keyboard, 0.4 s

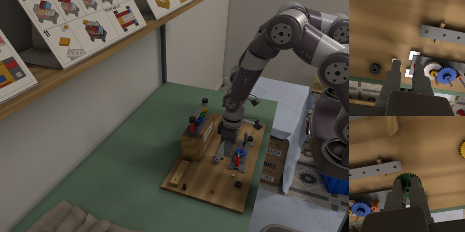R 243 688 1016, -1 100 1, 39 0 92, 13. L 196 679 812, 0 100 0, 39 -1 92, 21. Base. Camera 789, 0 54 84, 100 1 0

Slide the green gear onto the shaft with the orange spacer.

R> d10 r17 s73 x13 L> a45 f28 s68
